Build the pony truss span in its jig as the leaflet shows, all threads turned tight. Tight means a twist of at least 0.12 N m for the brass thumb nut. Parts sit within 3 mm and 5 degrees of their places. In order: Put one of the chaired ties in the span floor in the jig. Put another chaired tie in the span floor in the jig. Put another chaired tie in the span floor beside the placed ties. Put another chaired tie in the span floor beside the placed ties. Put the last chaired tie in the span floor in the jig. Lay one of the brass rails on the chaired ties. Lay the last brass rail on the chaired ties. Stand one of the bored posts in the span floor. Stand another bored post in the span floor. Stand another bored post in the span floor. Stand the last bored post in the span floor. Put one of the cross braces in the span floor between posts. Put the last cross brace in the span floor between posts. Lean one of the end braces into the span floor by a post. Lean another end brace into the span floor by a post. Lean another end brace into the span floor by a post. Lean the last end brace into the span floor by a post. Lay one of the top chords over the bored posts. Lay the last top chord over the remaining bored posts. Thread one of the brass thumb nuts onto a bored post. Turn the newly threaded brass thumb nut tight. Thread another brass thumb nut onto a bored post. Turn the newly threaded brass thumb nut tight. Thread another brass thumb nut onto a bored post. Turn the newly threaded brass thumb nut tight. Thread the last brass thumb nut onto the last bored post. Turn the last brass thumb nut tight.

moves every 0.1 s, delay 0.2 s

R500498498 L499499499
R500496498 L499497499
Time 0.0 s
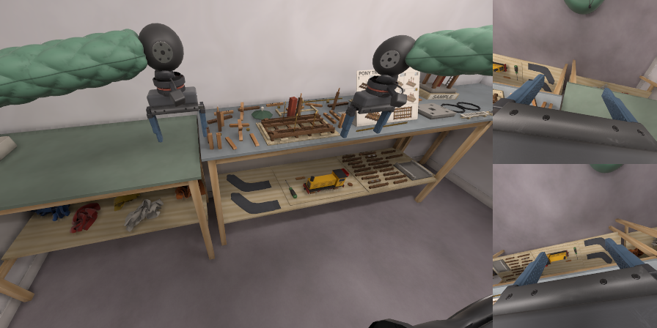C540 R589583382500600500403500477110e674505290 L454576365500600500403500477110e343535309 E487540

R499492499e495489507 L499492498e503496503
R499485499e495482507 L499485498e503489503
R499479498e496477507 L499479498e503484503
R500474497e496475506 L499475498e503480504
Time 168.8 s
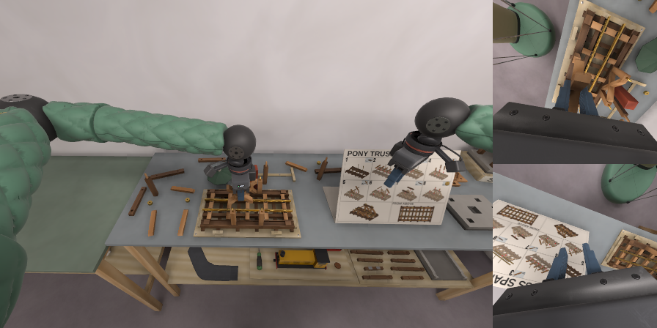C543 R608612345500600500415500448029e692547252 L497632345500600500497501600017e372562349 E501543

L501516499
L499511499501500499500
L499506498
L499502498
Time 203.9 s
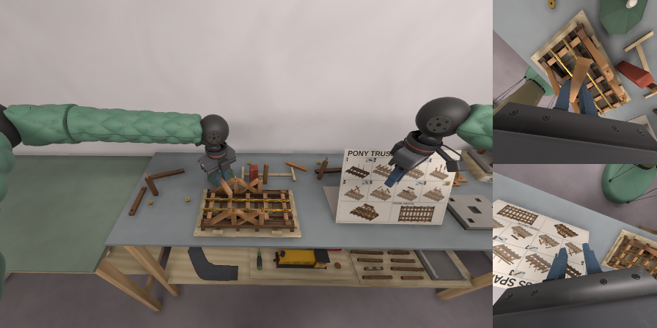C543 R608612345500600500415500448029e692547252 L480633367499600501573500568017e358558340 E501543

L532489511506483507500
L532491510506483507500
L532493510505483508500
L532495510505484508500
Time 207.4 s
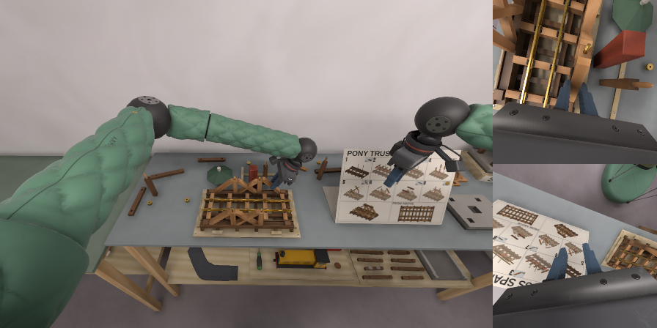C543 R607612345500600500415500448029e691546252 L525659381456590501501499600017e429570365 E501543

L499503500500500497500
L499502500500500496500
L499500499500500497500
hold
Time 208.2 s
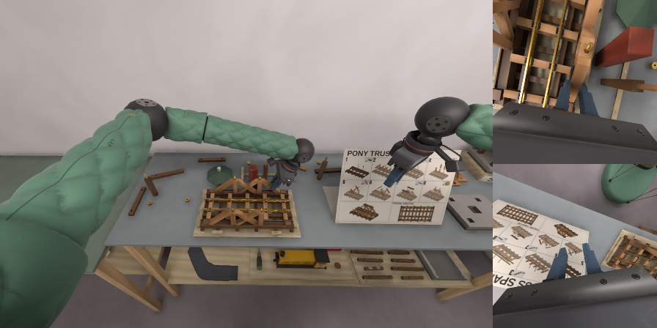C543 R607612345500600500415500448029e692546252 L525661382460592501501500600017e427571365 E501543

hold
L498497499
L498491499
L499484499
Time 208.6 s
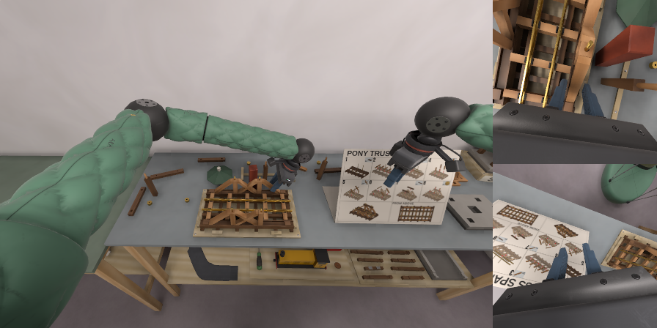C543 R607612345500600500415500448029e691546252 L525661382460592501501500600030e427571365 E501543

L503474503500501498500
L508467509500503496506e505484502
L517469521499507492500
L526478531499510489500
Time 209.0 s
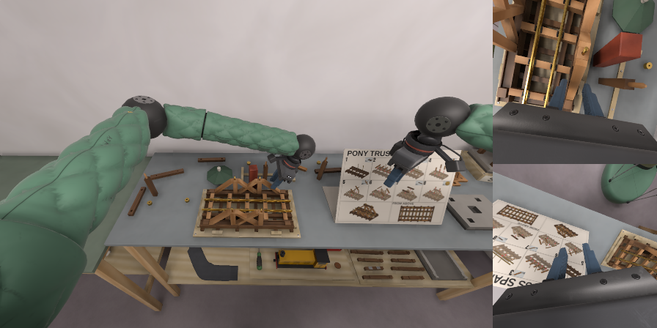C543 R607612345500600500415500448029e691546252 L526653383462592501502500600030e426566366 E501543

L531488537498512486500
L532495538498512486500
L532501538498512486500e519516499
L533504539497513485500e524519499
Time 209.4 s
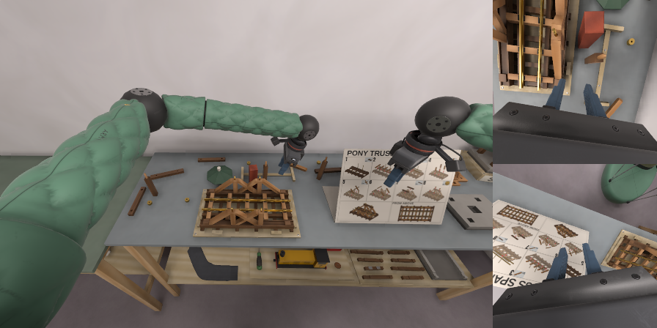C543 R607612345500600500415500448029e691546252 L537645396478597503517501599036e429566366 E501543

L533507538496513485500e527522498
L534511537496513485500e533527497
L533516537496512486500e539529495
L531521535495512487500e544531492
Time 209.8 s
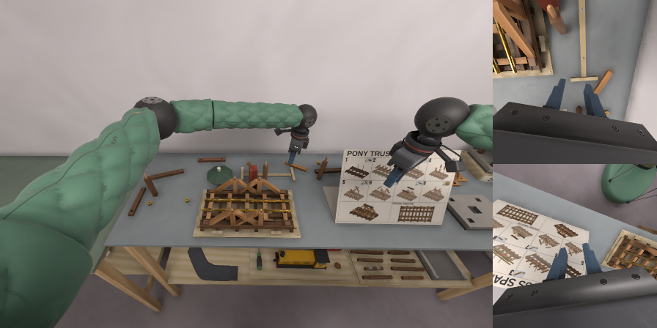C543 R607612345500600500415500448029e691546252 L552648413498600499535501594036e438573365 E501543

L526529530495510488500e546533490
L519533522497507491500
L510529512499504495500
L502520502500502498500
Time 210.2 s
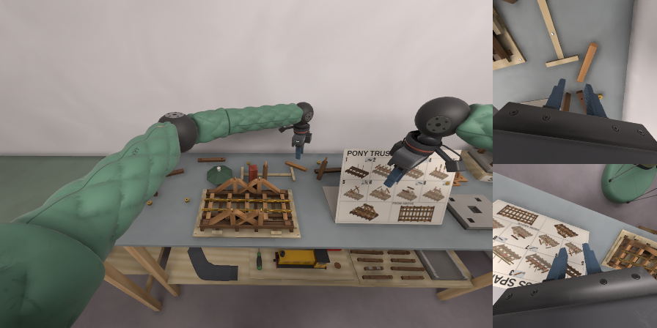C543 R607612345500600500415500448029e691546252 L564658427515598491549501587036e451585362 E501543

L499509499
L498504498
hold
hold
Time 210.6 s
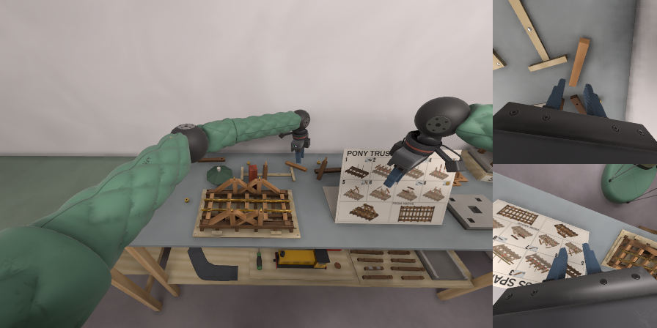C543 R607612345500600500415500448029e691546252 L566666429517598489551500586036e454588361 E501543

hold
hold
hold
hold
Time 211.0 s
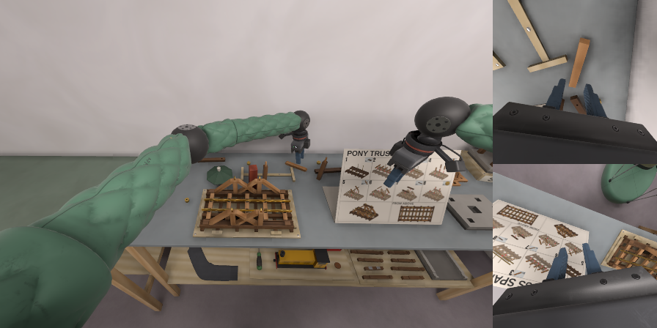C543 R607612345500600500415500448029e691546252 L566666429517598490551500586036e454589361 E501543

hold
L498497498
hold
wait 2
L499505499
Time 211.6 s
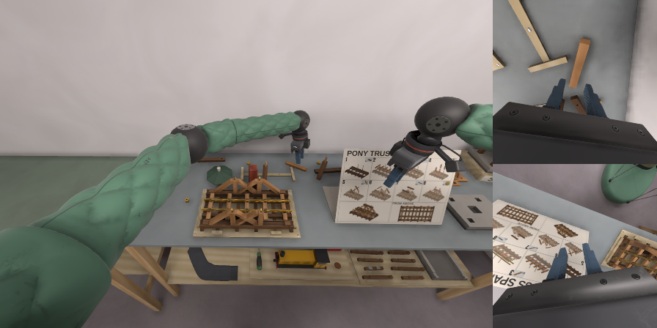C543 R607612345500600500415500448029e691546252 L565666429517598490551500586036e453589361 E501543

L498512499
L498521498
L498524499
L499521498e521511493
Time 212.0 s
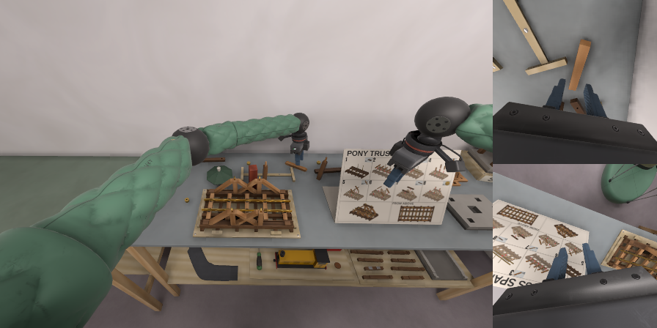C543 R607612345500600500415500448029e691546252 L565671429517598490551500586036e455592360 E501543

L499512499
hold
L499499498
L499498498500500500464
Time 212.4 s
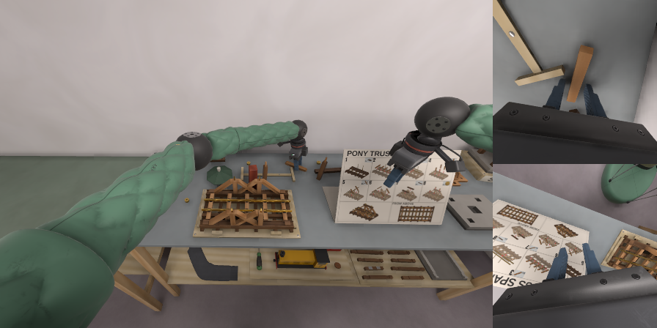C543 R607612345500600500415500448029e691546252 L565678429517598490551500586036e456594359 E501543

hold
hold
hold
hold
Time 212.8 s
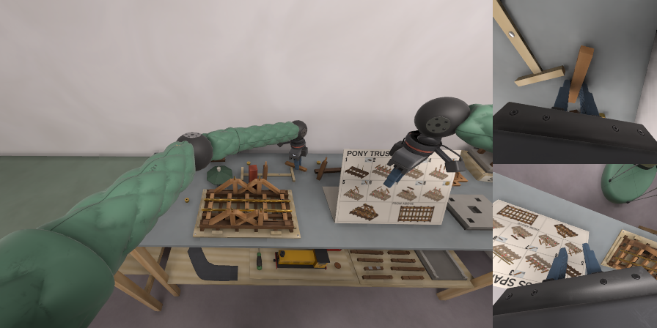C543 R607612345500600500415500448029e691546252 L565678429517598489551500586017e457594359 E501543

hold
L499492499
L499485498
L498472497501500500500
L496460493501499501500
L492453486502497503500e490476508
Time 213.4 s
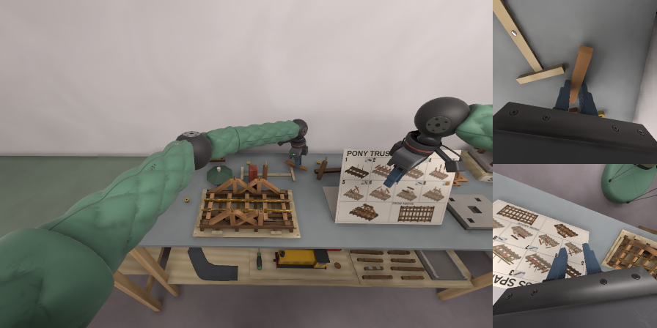C543 R607612345500600500415500448029e691546252 L565675428517598490551500586017e454592360 E501543

L488451478503496506500e485471508
L484454470504495508500e484470508
L482460462504494510500
L479468457504492511500
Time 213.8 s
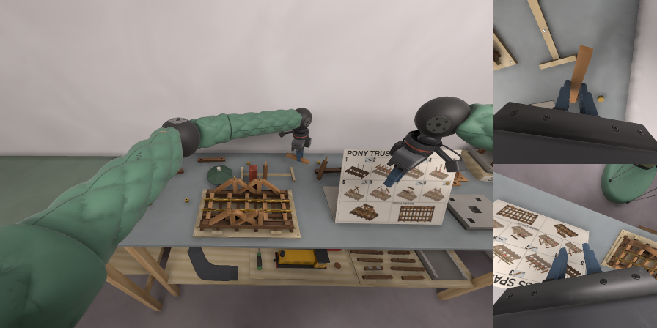C543 R607612345500600500415500448029e691546252 L562656422512599495547499588017e443579364 E501543

L478473454505492512500
L477479451505491513500e495476503
L476485450504491514500
L475488449503491514500
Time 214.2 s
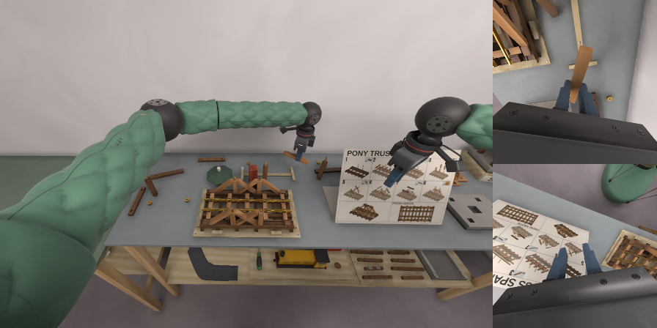C543 R607612345500600500415500448029e691546252 L554643404496600503538499593017e435567366 E501543

L475492448503491515500
L474495446503490515500e510488501
Re500498504 L474498446503490515500
L474501446502490515500
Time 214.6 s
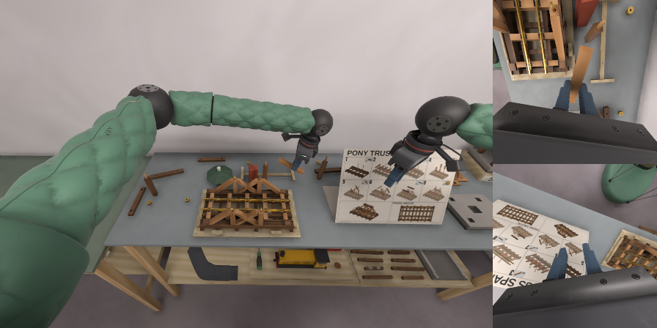C543 R607612345500600500415500448029e691547252 L544639383476597507525500597017e433559366 E501543

L475503447502491515500e520485501
L475511446501491515500e530474499
Re498500505 L477513448501491515500e531475500
L480521455500492513500e526499499
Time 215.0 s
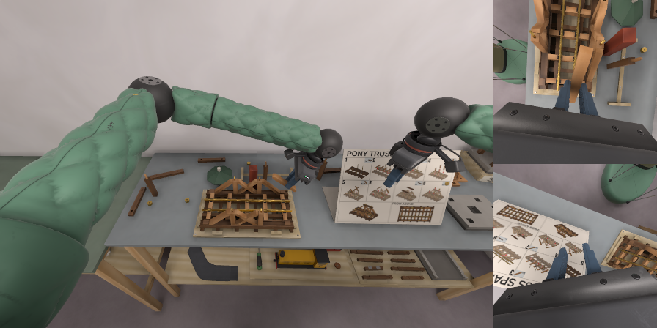C543 R607612345500600499415500448029e691547252 L534641361455589506512499599017e439551366 E501543

L484526465500494510500e521517500
Re499501505 L490529479500496506500e515523499
L495524491500498502500e512518499
L498517498e508516499
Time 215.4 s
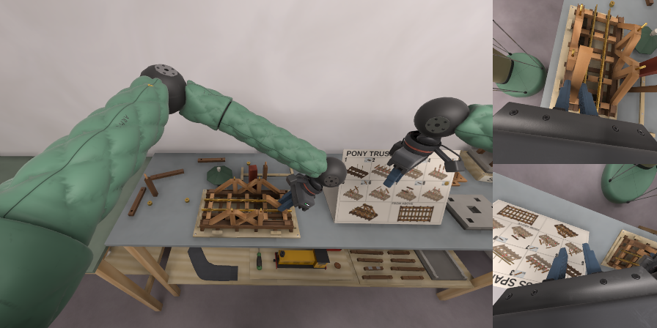C543 R607614345500600500415500448029e691547253 L526651345440580501502500600017e446554367 E501543

L500508499
L500505498
L499504498
hold
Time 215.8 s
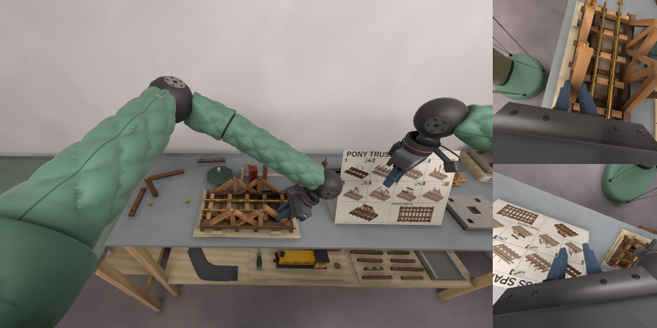C543 R607613345500600500415500448029e691547252 L526658344440580501501500600017e448558366 E501543

L499500499
hold
hold
hold
hold
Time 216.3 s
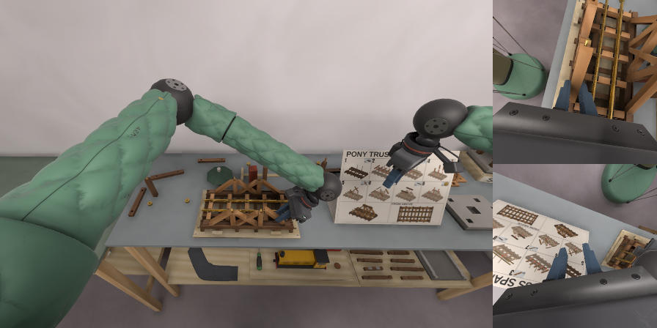C543 R607613345500600500415500448029e691547252 L526659344440580501501500600017e448558366 E501543

L499501499
L499504499
L499506498
L499507498
hold
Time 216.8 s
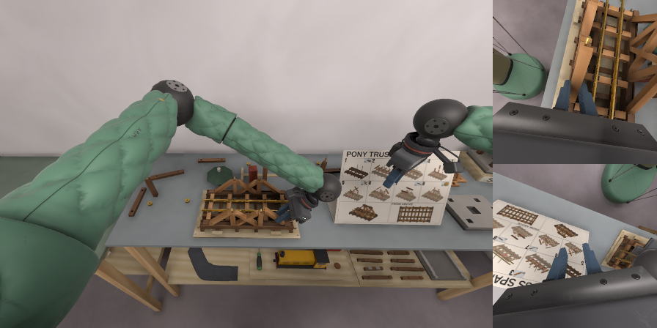C543 R607613345500600500415500448029e691547253 L526661344440580501501500600017e448560366 E501543

L498501501
L499500502
L499500502
L499501500500500499500
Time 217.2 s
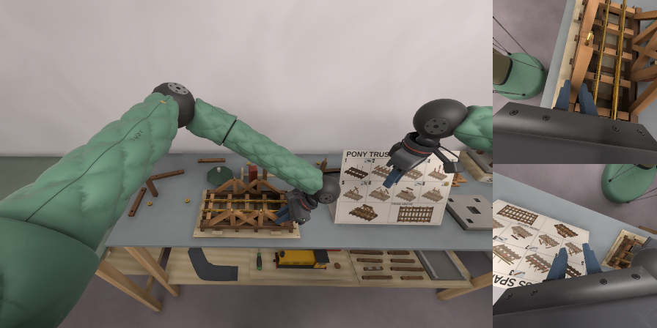C543 R607613345500600500415500448029e691547253 L526662344440580501501500600017e448561366 E501543

L499503498
L499503498501500497500
L500502498501500496500
L499500499500500497500
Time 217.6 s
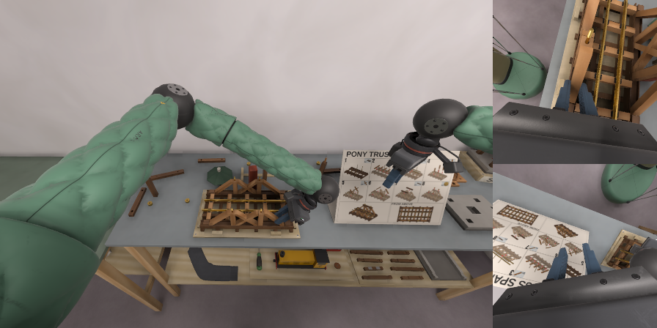C543 R607613345500600500415500448029e691547253 L526664344442581501501500600017e447562366 E501543

hold
hold
hold
hold
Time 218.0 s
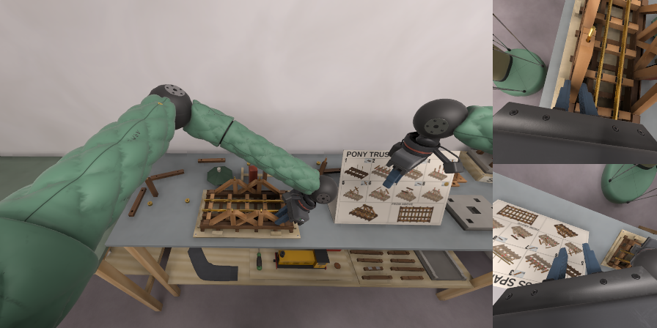C543 R607613345500600500415500448029e691547252 L526664344444583501501500600017e446562366 E501543

L499499499500500500513
hold
hold
hold
L499497499
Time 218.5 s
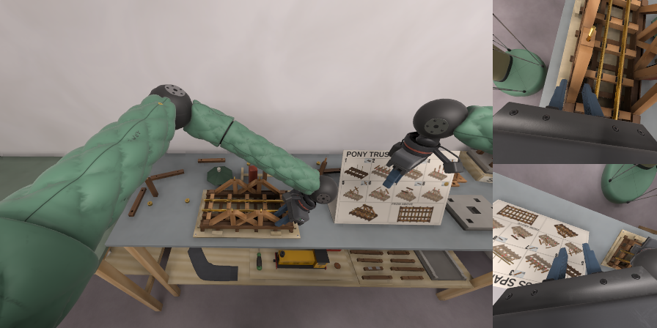C543 R607613345500600500415500448029e691547252 L526664344444583501501500600030e446562366 E501543

L499492499
L499484499
L497470500
L493457502500500499510e489475502
L483454508500499497500e475469501
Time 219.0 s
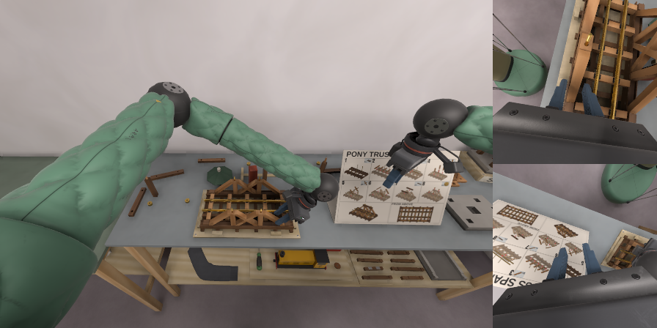C543 R607613345500600500415500448029e691547252 L526658344444583501501500600030e444558366 E501543

Re500501503 L472458513500498496500
L462466519500497496500
L457474522500497495500
L456481524500497494500e446486493
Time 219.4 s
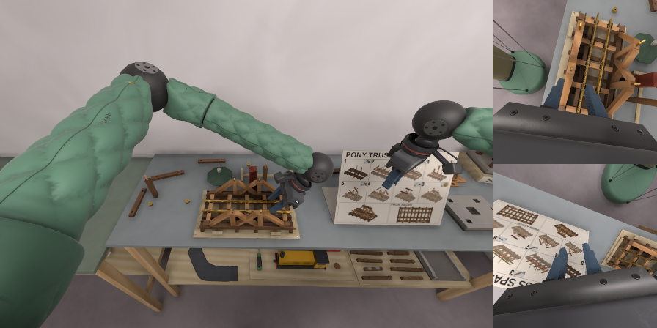C543 R607613345500600500415500448029e691547253 L515641350448585499499500600040e427546366 E501543

L453488524500496494500e444489490
L454492524500496494500
L452495525501496494500
L453497525501497494500
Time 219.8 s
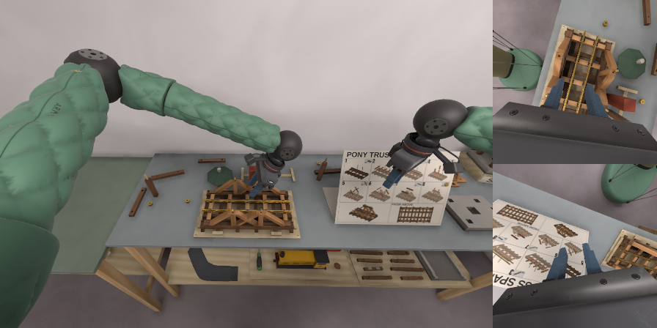C543 R607613345500600500415500447029e692547252 L497635360456590497494500600040e403540361 E501543

L452500525501497494500
L451502526501497494500e452503480
L452503525501497495500e457503480
L453504525501497494500e459506479
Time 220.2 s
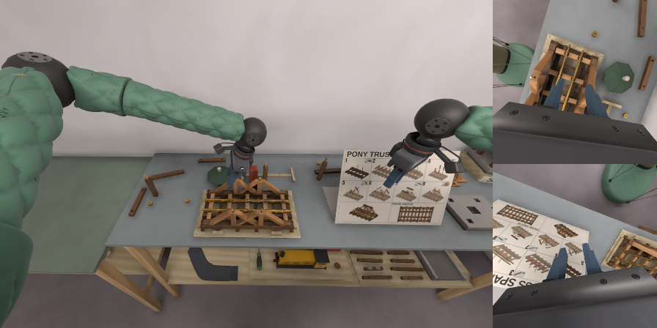C543 R608613345500600500415500447029e692547252 L478635371465593496489500599040e379541353 E501543

L453505525501496494500e460509478
L453507525501496494500e464509478
L453508525501497494500e467510478
L453509525501497494500e469510478
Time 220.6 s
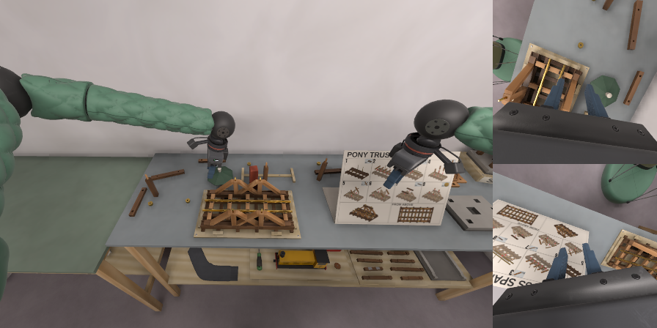C543 R608613345500600500415500448029e692547252 L458638383473596495484500599040e361543342 E501543

L454510525502497494500e472511479
L455511524502497494500e475512480
L453512525502496494500e479512482
L453514525502496494500e481513483
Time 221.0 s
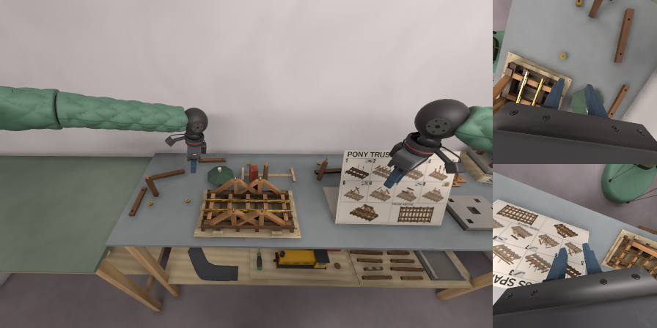C543 R608613345500600500415500447029e693547252 L439643394482598496479500598040e347547331 E501543

Re499498507 L454514525502497494500e484513485
L454517524502497494500e487514487
L455518524502497495500e490516490
L457518524502497495500e493513493
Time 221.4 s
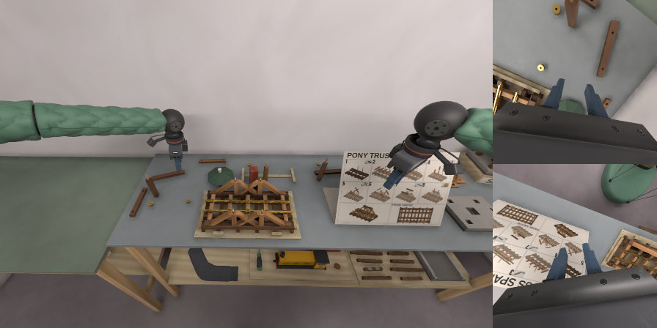C543 R608614345500600500415500448029e693548252 L420650404491600497474500597040e339552323 E501543

L458523523502497495500
L462527520502497495500
L470528515502498496500
L482524508
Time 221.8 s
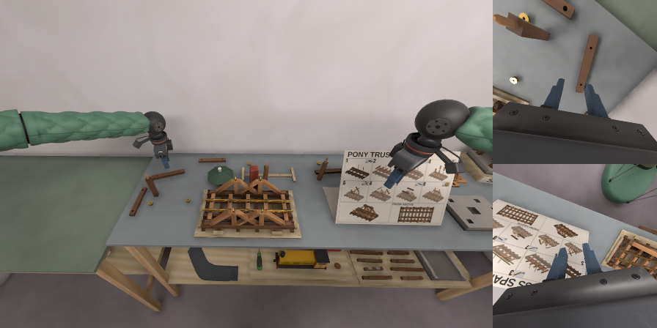C543 R609613345500600500415500448029e693548252 L403660414498600499470500595040e335557319 E501543

L494517503
L500508500
L500503499
hold
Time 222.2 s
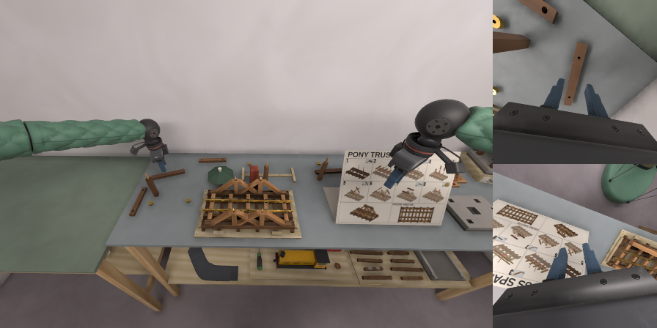C543 R609613345500600500415500448029e693547251 L399668417500600500469500595040e335562318 E501543

hold
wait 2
L500499499
L501499499
L501499499
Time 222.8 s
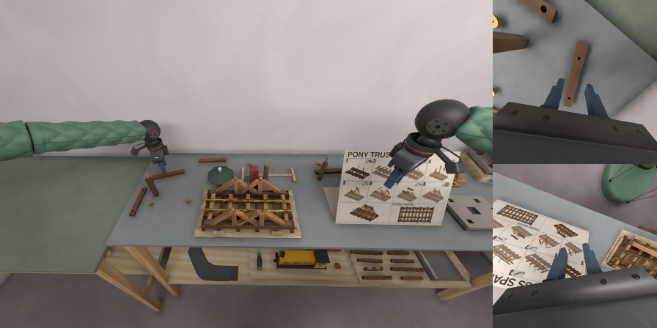C543 R609613345500600500415500448029e693548252 L399668417500600500469500595040e335562319 E501543

hold
hold
L500506499e508503509
L501513499
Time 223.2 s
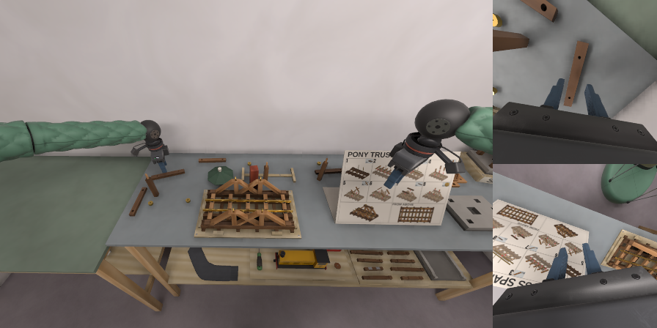C543 R608613345500600500415500448029e693548252 L399668417500600500469500595040e335562319 E501543

L501521499
L500525499
L499521499
L499512499
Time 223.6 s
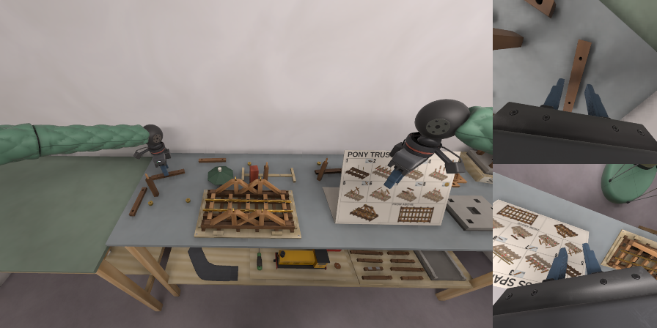C543 R608613345500600500415500448029e693547252 L399677417500600500469500595040e337565321 E501543

L500504498
hold
hold
L499499499500500500460
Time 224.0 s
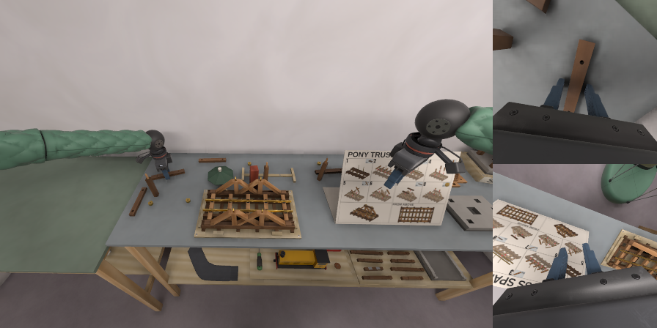C543 R609613345500600500415500448029e693548251 L399680417500600500469500595040e338567321 E501543

hold
hold
hold
hold
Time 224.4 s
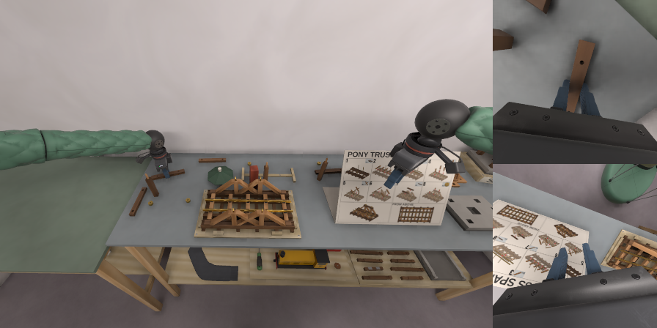C543 R608613345500600500415500448029e693547252 L399680417500600500469500595021e338567321 E501543

hold
L499494499
L500486499e504495505
L505474497e501489502
L512465494500501500500e502487504
L522461491500502500500
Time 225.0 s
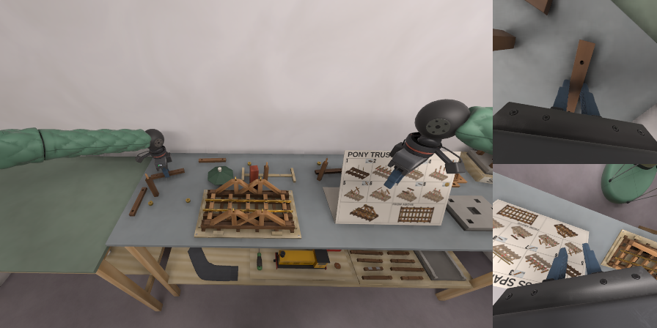C543 R609613345500600500415500448029e693547251 L400677417500600500469500595021e337564320 E501543

L532460488500503500500
L539463485499504500500
L541467485499504500500e512487514
L544471484500504499500
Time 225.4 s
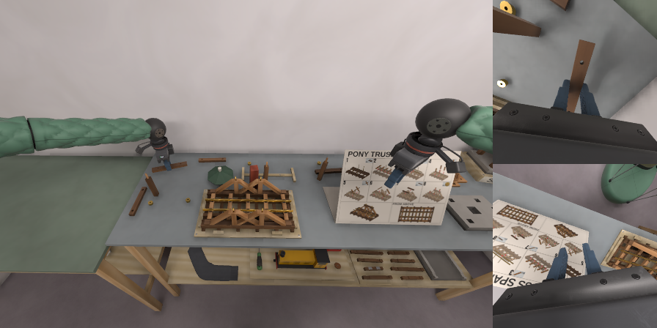C543 R608613345500600500415500448029e693547252 L410660413500600501472499596021e337557321 E501543

L544472483500504499500
L545474482499504500500
L546475483500505500500e520490520
L547477483500505500500e523490522
